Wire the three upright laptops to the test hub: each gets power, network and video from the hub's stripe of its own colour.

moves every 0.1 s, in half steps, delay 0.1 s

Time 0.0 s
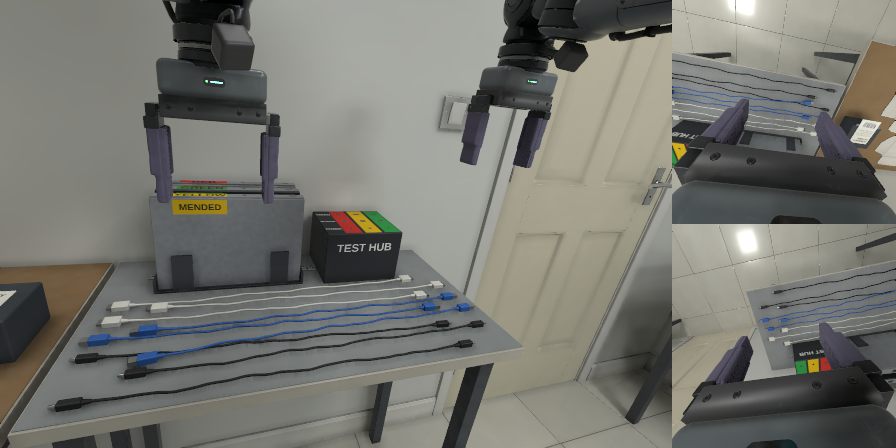C520 R564517376500600500404500471094e579472287 L470529336500600500404500471094e466473245

hold
B504499500
B513496500
B525493500
B537489500
B547486500
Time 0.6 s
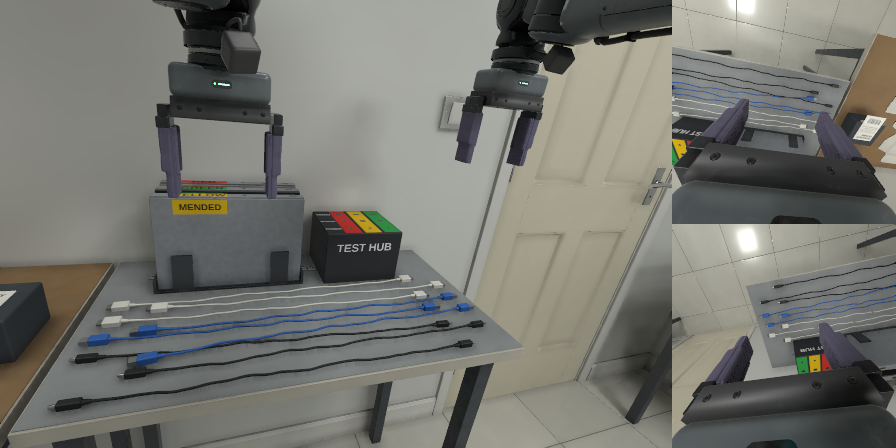C520 R564517386500600500404500471094e579472297 L470529346500600500404500471094e466473255

B554484499
B559483499
B560483500
B557484500
B551485500
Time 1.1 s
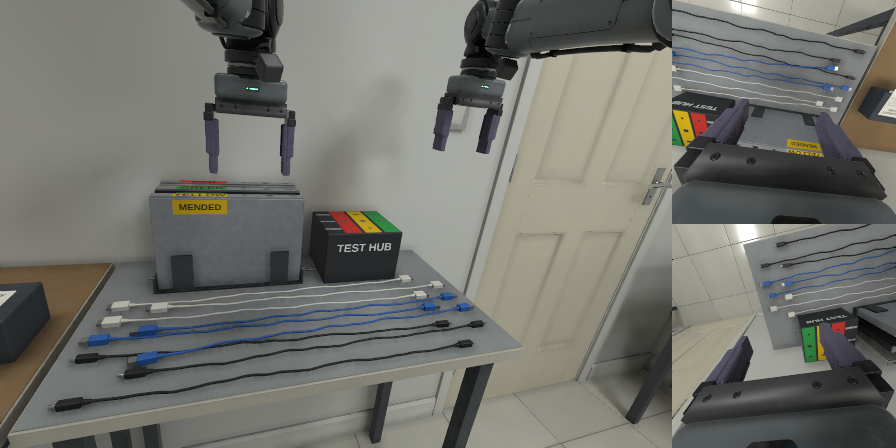C520 R564517416500600500404500471094e579472324 L470529376500600500404500471094e466473282

B544487500
B534490500
B523493499
B510497500
hold
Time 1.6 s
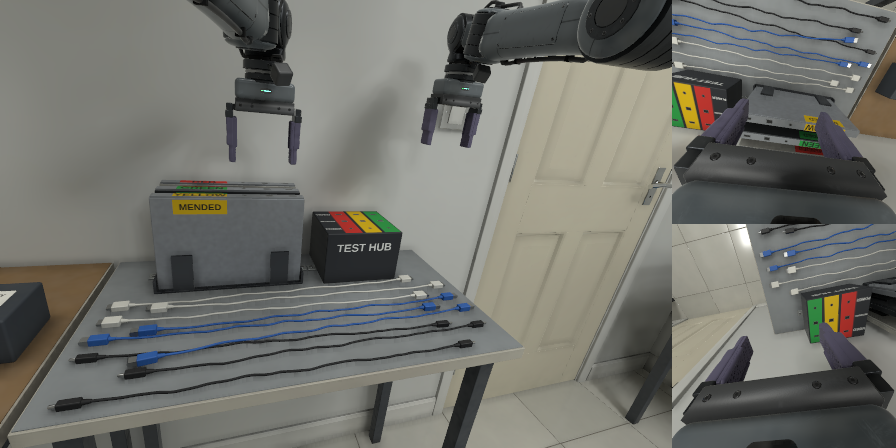C520 R564517437500600500404500471094e579472348 L470529397500600500404500471094e466473306

hold
hold
hold
hold
R499510498506486498500 L495502494498514501500
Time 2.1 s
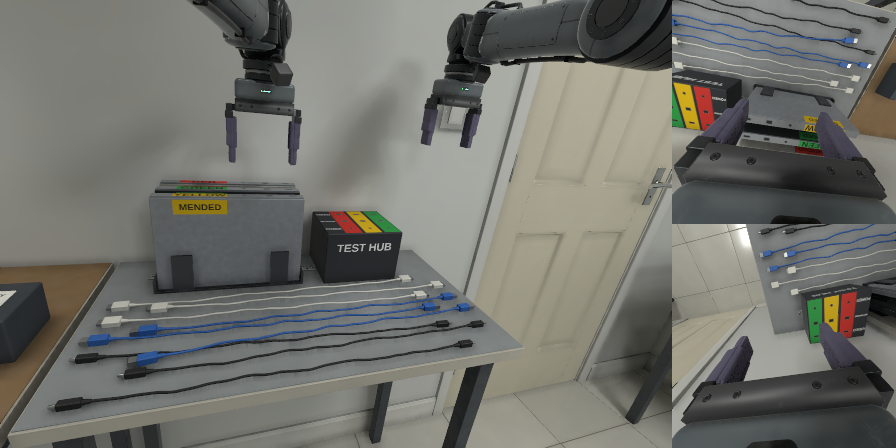C520 R564517436500600500404500471094e579472347 L470529396500600500404500471094e466473305

R496520495510472497500 L490506490495528504500
R497526487506466495500 L484510484494534505500
R494524484505464493500 L480510483494536505500
R495522478501464492500 L478510479494534505500
R493522472498464491460 L475512476494534505460
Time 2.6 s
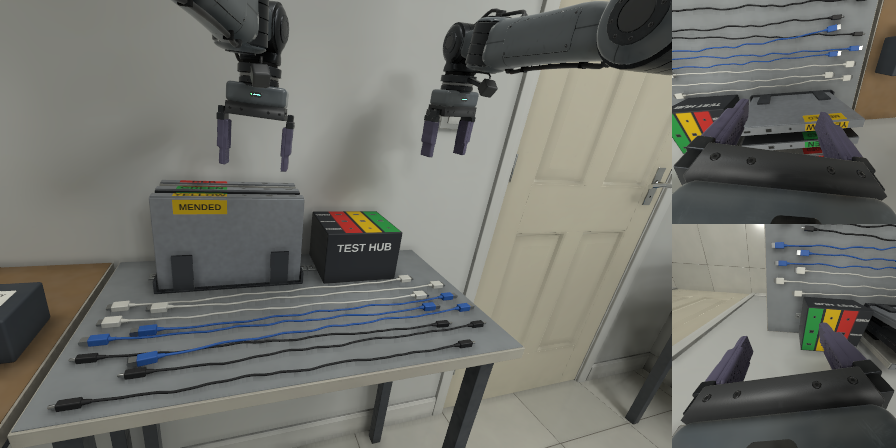C520 R563523433504600506416506446094e582473342 L466531392496600496400496498094e463474304

R491522471497466490460 L473514473494536505460
R490522466495466491460 L470516470493536504460
R492522462494466489460 L467516470493534504500
R491522461494466489460 L467514470494534505460
R489520462494466489469 L466514468494536505464
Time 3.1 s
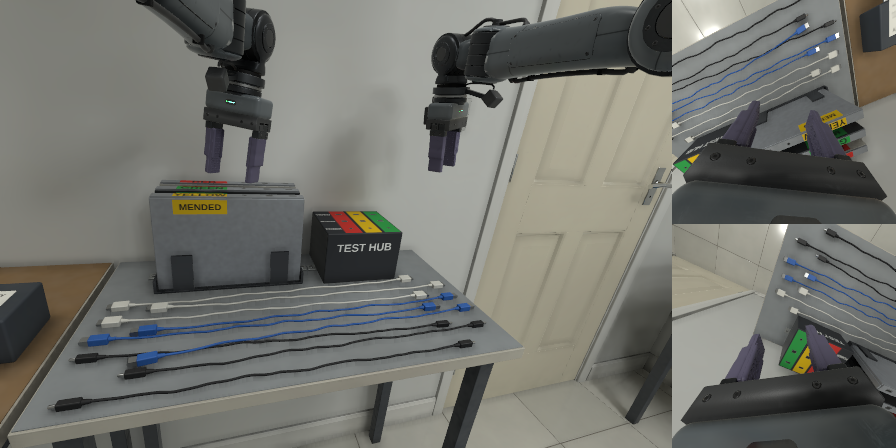C520 R560529423513599504442511419045e588474337 L457535384488599492407492535051e458474299

R491520461492466491500 L466514466493536504500
R491520461492466491500 L466512468491534505500
R488520461492466491500 L466510468491534505500
R489520462494466489500 L466510468491534505500
R489520462495466491500 L469510469491534505500
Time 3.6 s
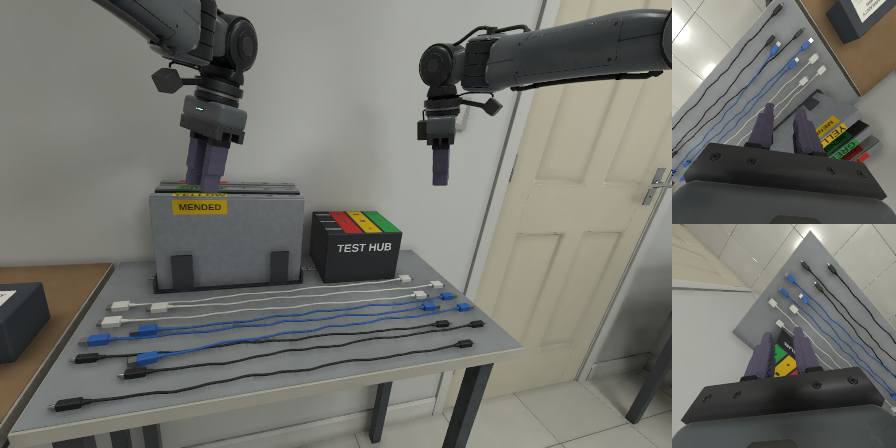C520 R557534413520598503469510405029e592474335 L448538376482598490422492562029e453474294

R492518465494466492500 L470508470491534505500
R490518466494466492500 L471508472491534505500
R491516471494464489500 L471506475491536505500
R494514474494464489500 L477506478491536505500
R495512478495466491500 L480504483491534505500
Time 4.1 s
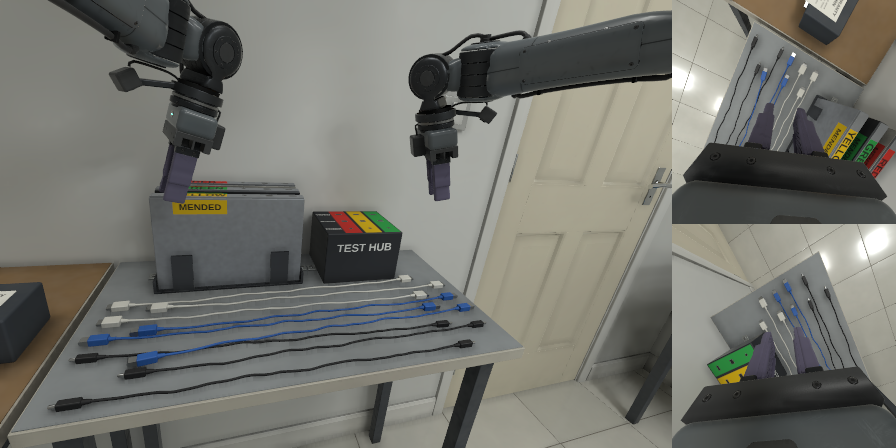C520 R555539404528596506503506400029e597473334 L440540368474596489448495585029e447473288

R496510483495468491500 L483504486491532505500
R497506490495472491500 L488502489493526504500
R498504494495480494500 L493500495494520502500
R500502497497490497500 L496500498
hold
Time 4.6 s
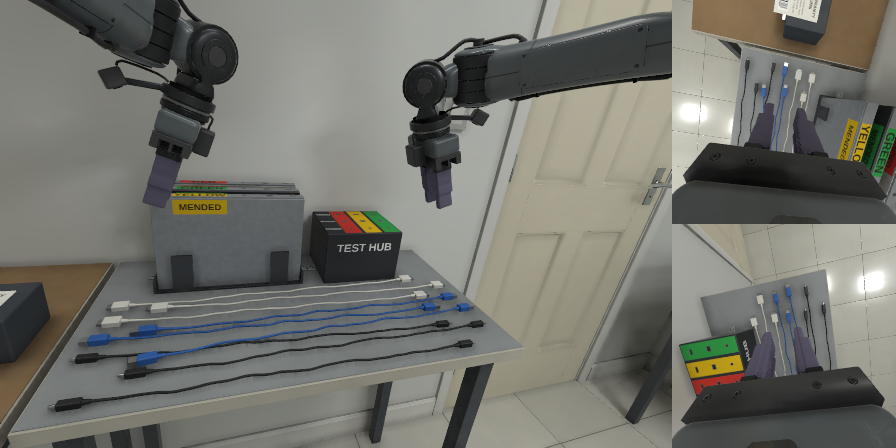C520 R554541400533594510528500404029e601472336 L437541365468594490471500596029e441472286

L500500500500500500500
R498498501500500500500
R500500500
R500508500e500508500 L500506500e500506500
R500520500e500520500 L500520500e500520500
R500530500e499534498 L500532500e500532500
R500542500e500540500 L500542500e498538501
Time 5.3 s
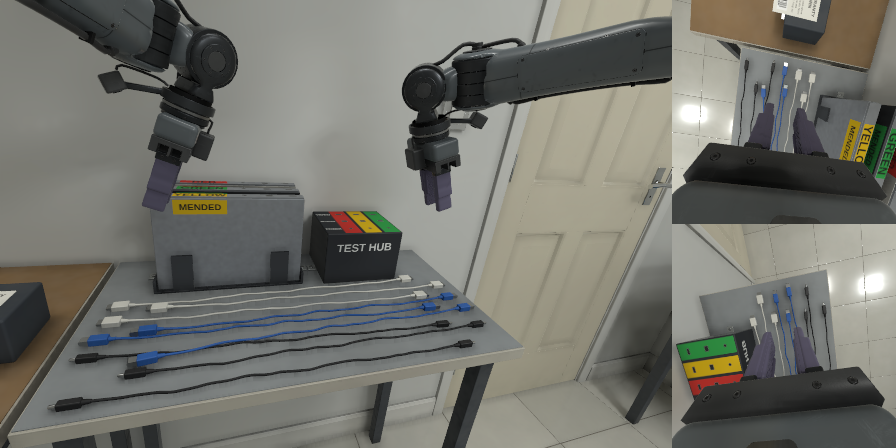C520 R554543401533594510529500404029e601474337 L437543365467594490471500596029e441474286

R500552500e501540504 L500552500e494540505
R500550500e503540503 L500550500e495540504
R500542500e500540500 L500542500e498540501
R500540500e499540498 L502540499e500540500
R500540500e500540500 L500540500e500540500
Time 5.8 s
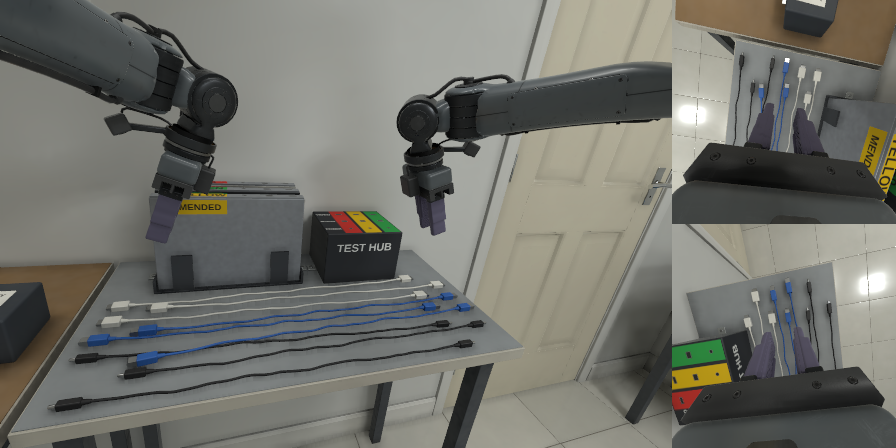C520 R554557401533594510529500404029e601487338 L437557365467594490471500596029e440487287

R500538500e502540499 L500538500e499540498
R500538500e502540499 L500538500e500540497
R500538500e499540498 L500538500e502540499
R500538500e499540498 L500538500e500540500
R500540500e500540500 L500540500e500540500
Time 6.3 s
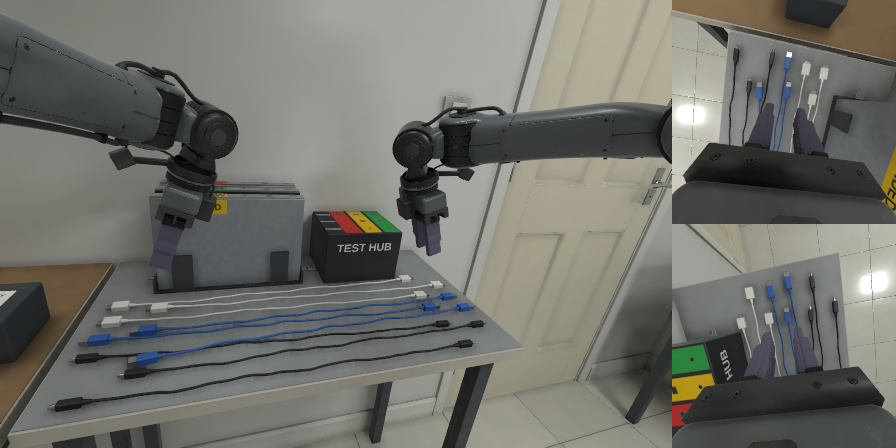C520 R554567401533594510529500404029e601496337 L437567365467594490471500596029e440496287

R500540500e500540500 L500540500e500540500
R500536500e499540498 L500536500e502540499
R500526500e498542494 L501526502e507542496
R500514500e498528494 L500514500e507528496
hold
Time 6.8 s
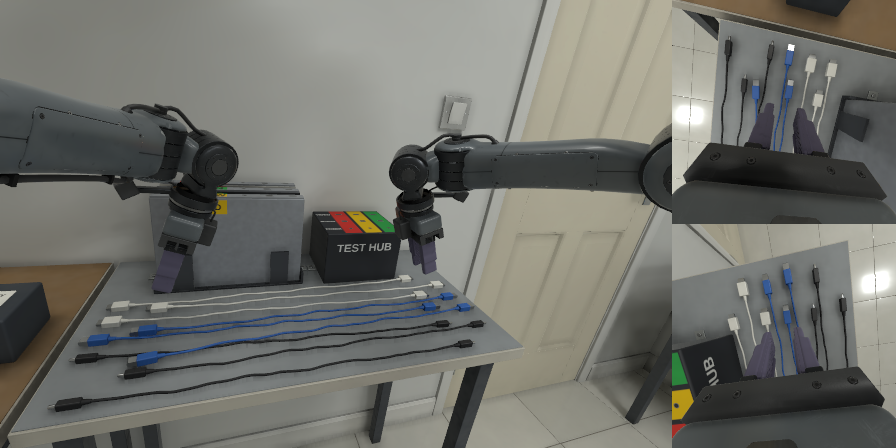C520 R554577401533594510529500404029e601507337 L437577365467594490471500596029e440507287

hold
hold
hold
R500502500 L500502500
R501508504500500497500 L488508502500500503500
R503516510502498493500 L478516505498502504500
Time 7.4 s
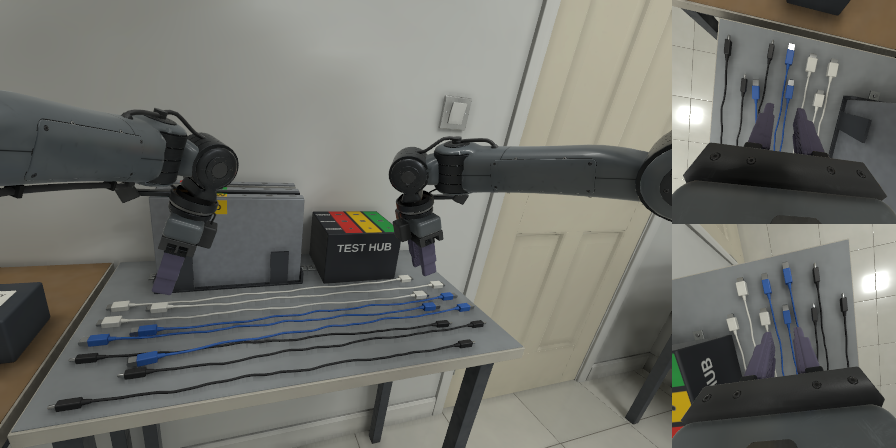C520 R554577401533594510529500404029e601509337 L437577365467594490471500596029e441508286

R506522516504498489500 L467522507496502508500
R508524519504500486500 L462526508496502511500
R508528519504500483500 L457528507496502514500
R509530521505500481500 L453530505496502517500
R509528524506500479500 L451530507495502519500
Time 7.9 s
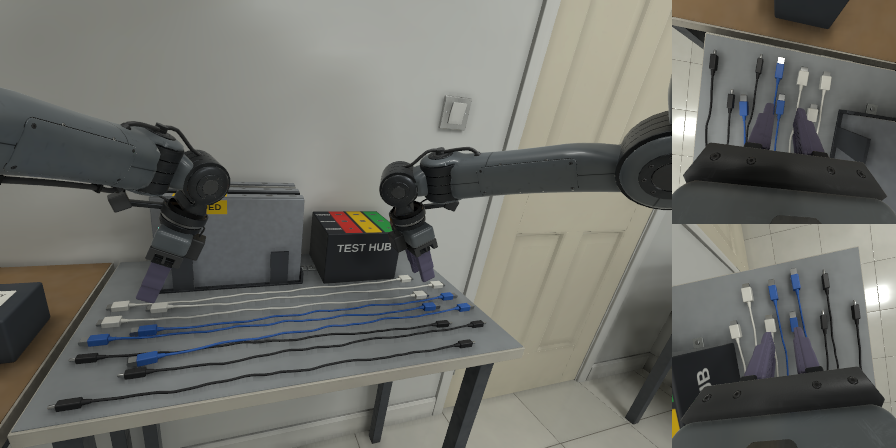C520 R556583405543589513530500405029e600506347 L428584366459590488472501596029e432505293

R508526522506500479500 L452528508495500522500
R509526521506500479500 L455526506494500524500
R510524518506500479500 L460522505494500524500
R507520515506500482500 L466518502494498521500
R505514512506500485500 L471512503495498519500
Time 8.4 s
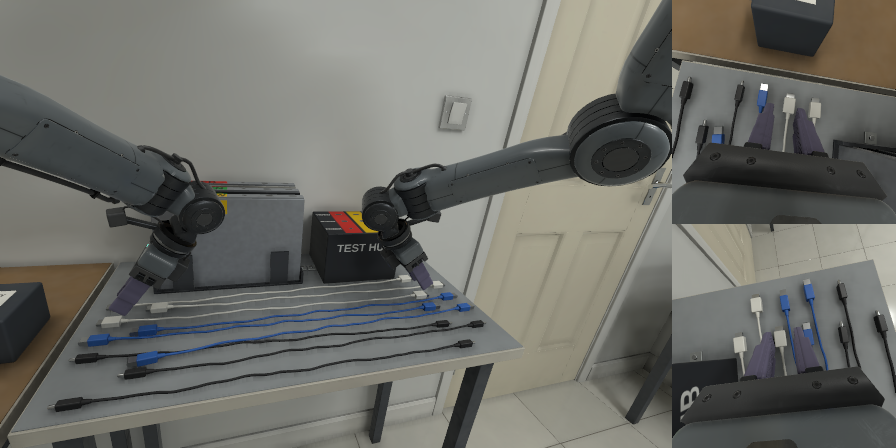C520 R559591411560578518529499404029e591503359 L415591368441579483473500596029e426500306

R504508507505502488500 L481508502497498515500
R502506506504502492500 L488504502498500510500
hold
R500500500
L502502499
